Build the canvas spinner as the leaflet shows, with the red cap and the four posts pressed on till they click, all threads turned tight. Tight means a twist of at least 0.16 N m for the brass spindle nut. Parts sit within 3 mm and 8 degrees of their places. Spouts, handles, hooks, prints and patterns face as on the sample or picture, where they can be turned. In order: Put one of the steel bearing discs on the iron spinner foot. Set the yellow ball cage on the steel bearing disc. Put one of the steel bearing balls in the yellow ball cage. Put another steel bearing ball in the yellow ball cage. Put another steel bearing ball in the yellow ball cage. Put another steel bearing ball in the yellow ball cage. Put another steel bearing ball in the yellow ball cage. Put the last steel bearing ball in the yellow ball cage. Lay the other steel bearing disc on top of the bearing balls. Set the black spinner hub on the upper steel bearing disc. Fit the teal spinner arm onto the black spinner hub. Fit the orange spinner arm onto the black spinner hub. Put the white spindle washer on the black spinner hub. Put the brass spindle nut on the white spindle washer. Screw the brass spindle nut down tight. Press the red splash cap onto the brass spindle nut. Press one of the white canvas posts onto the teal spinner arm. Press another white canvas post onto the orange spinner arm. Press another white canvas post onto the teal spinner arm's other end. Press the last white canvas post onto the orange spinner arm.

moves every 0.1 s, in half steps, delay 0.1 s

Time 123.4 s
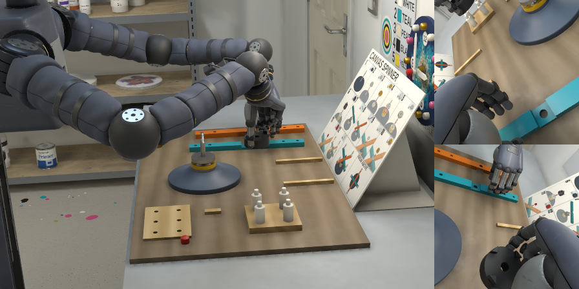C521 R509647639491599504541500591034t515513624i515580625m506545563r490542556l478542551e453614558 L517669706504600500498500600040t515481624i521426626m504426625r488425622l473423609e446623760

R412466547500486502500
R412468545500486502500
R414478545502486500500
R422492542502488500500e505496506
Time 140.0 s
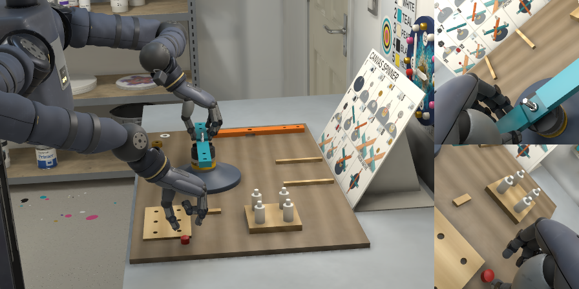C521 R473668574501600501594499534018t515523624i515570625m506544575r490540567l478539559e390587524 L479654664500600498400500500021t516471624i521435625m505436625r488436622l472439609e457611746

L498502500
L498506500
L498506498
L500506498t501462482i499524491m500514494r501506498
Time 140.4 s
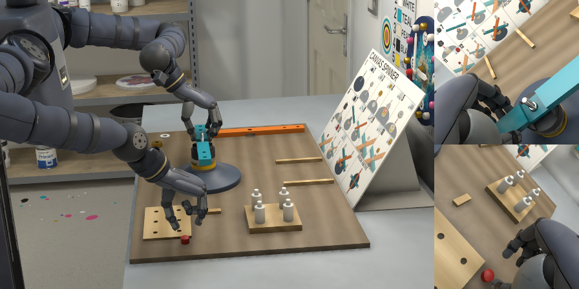C521 R473668574501600501594499534018t515523624i515570625m506544575r490540567l478539559e390587524 L479655664500600498400500500021t516471624i521435625m505436625r487436622l472439609e457611747

Lt499486496i500508498m500505498r500502500
Lt500501500i500499500m500499500r500499500l500499500
Lt500502500i500498500m500498500r500498500l500497500
Lt500503500i500497500m500497500r500496500l500496500
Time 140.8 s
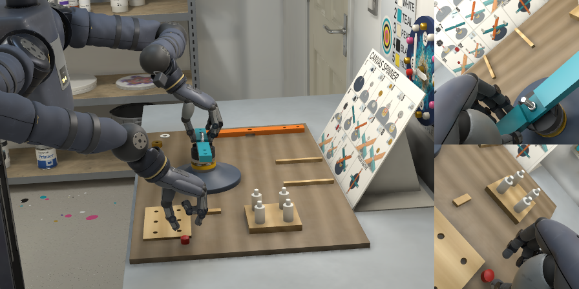C521 R473668574501600501594499534018t515523624i515570625m506544575r490540567l478539559e390587524 L479656664500600497400500500025t516474624i521433626m505434626r487435622l472439609e457612747

Lt500503500i500497500m500496500r500495500l500495500
Lt500509500i500490500m500491500r500491500l499486500
Lt499507500i500493500m500494500l500488500
Lt499504500i500497500
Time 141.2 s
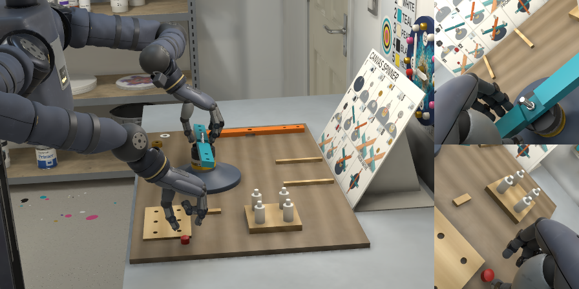C521 R473668574501600501594499534018t515523624i515570625m506544575r490540567l478539559e390587524 L479656664500600498400500500038t516480624i521426626m505427626r488428622l471428610e457612746

Lt499500500m499500500
hold
Lt500499500i500501500
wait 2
L500500502499496510500t500503500i500497500m500497500r500497500l500497500
L502500502500490520500
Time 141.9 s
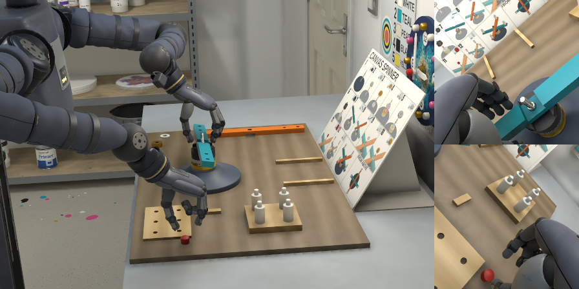C521 R473668574501600501594499534018t515523624i515570625m506544575r490540567l478539559e390587524 L479656664500600498400500500040t515481624i521426626m504426626r488425622l472423609e457612746

L504500502499488524500
L502502500499490524500
L502500500499494514500
L500498500
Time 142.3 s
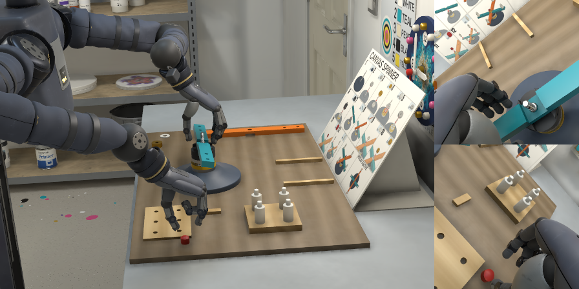C521 R473668574501600501594499534018t515523624i515570625m506544575r490540567l478539559e390587524 L479656664483599496402483493046t515484624i521423626m504423626r488422622l472421609e458612745

L500498502500498500500
Lt500495500i500505500m500505500r500504500l501503500
L500500500500500500500t500494500i500506500m500506500r500505500l501504500
Li500506500m500506500r500505500l500504500
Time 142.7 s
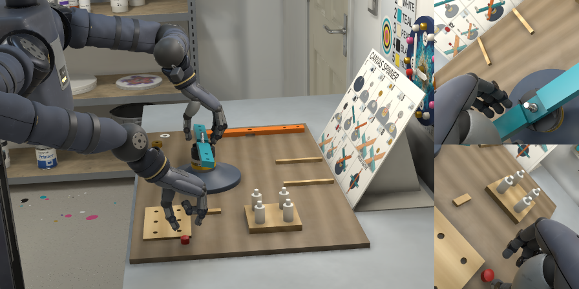C521 R473668574501600501594499534018t515523624i515570625m506544575r490540567l478539559e390587524 L479656664482598496402481491044t515483624i521424626m504424626r488423622l472421609e458612745

Lt500496500i500506500m500506500r500505500l500504500
Lt500496500i500506500m500506500r500505500l500504500
Lt500496500i500506500m500506500r500505500l500504500
Lt500496500i500507499m500506499r500505500l500504500
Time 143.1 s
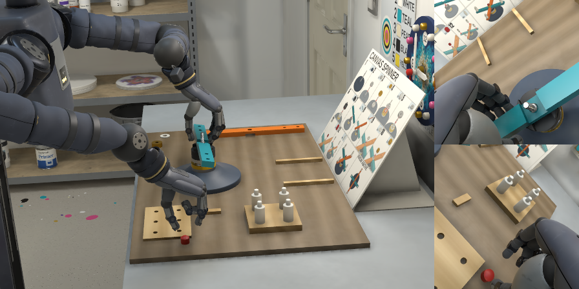C521 R473668574501600501594499534018t515523624i515570625m506544575r490540567l478539559e390587524 L479656664482598496402481491029t515477624i521432626m504432626r488430622l473427609e458612745

Lt500501500i500502500m500506500r500505500l500505500
Lt501489497i500507498m500503498r500508500l500510500
Lt503468488i499517494m501507496
Lt506451475i499526489m501512494
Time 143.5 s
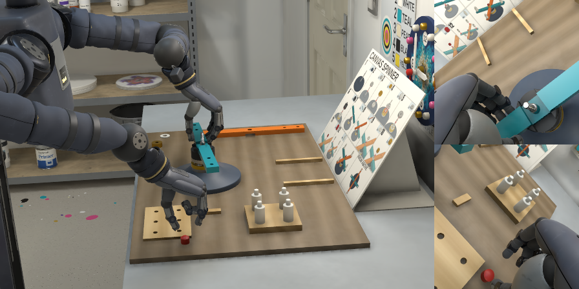C521 R473668574501600501594499534018t515523624i515570625m506544575r490540567l478539559e390587524 L479656664482598496402481491025t515477625i521435626m504437626r488437622l472434610e458612745

Lt506450472i499528487m501514494r501509497
L500500500t506450472i497530486m500515493r501510496l500501500
Lr501511496
Lt506451472
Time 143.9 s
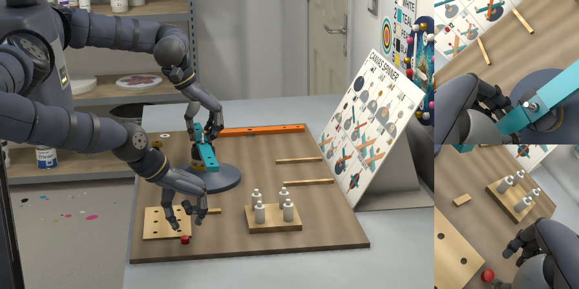C521 R473668574501600501594499534018t515523624i515570625m506544575r490540567l478539559e390587524 L479656664482598496402481491022t516473624i522436626m504436625r487438622l472439609e458612745

Lm502515494
hold
hold
L500496500
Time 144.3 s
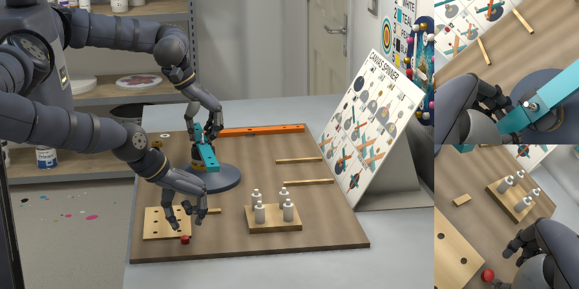C521 R473668574501600501594499534018t515523624i515570625m506544575r490540567l478539559e390587524 L479656665482598496402481491022t517473624i523436626m505437625r487439622l472440609e458612745

L500490500
L500486498
L498484498
L500484500
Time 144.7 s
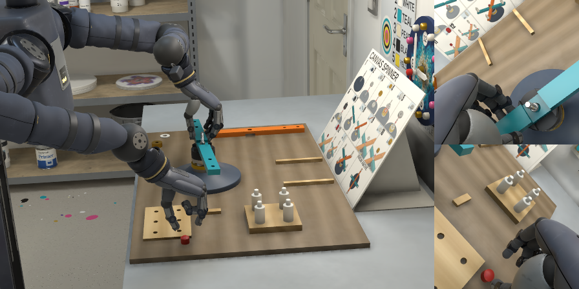C521 R473668574500600501594499534018t515523624i515570625m506544575r490540567l478539559e390587524 L479654665482598496402481491021t517473624i523436626m505437625r487439622l472440609e458612745

L500486500498502500500
L500490500
hold
hold
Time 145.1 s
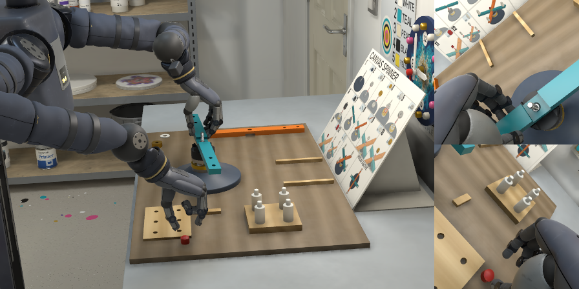C521 R473668574501600501594499534018t515523624i515570625m506544575r490540567l478539559e390587524 L479652665481598496402481492021t518473624i523436626m505437625r488440622l472440609e458611745

hold
L498498500495500494500t502451472m500514494r501509496
L498500502491502489500e494498517
L498502502489504487500
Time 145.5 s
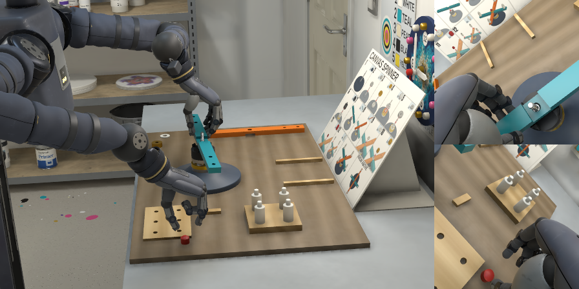C521 R473668574500600501594499534018t515523624i515570625m506544575r490540567l478539559e390587524 L479652665484599494402484493021t518473624i523436626m505437625r488440622l472440609e458611745

L496500502491504489500
L496504502493502493500
L498510500
L500512500
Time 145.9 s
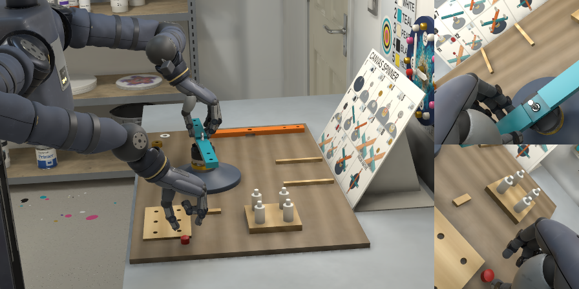C521 R473668574501600501594499534018t515523624i515570625m506544575r490540567l478539559e390587524 L478653665491599489401490496021t518473624i523436626m505437625r488440622l472440609e456612750

L500510500
hold
hold
hold
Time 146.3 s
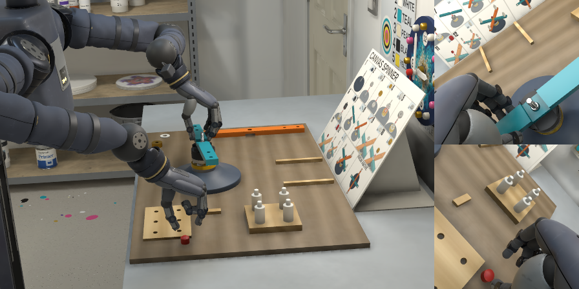C521 R473668574501600501594499534018t515523624i515570625m506544575r490540567l478539559e390587524 L479655665491599489401490496021t517473624i523436626m505437625r488439622l472440609e456613750

L500500500
L502500500
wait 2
L500500500
L498500502
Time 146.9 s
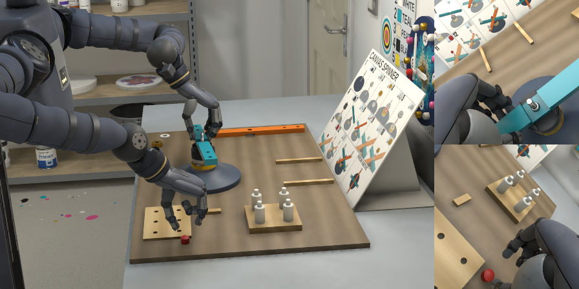C521 R473668574501600501594499534018t515523624i515570625m506544575r490540567l478539559e390587524 L479655665490599489401490496021t517473624i523436626m505437625r488439622l472440609e456613750

L496500500
L496500498
Lt502451473i497531486
hold
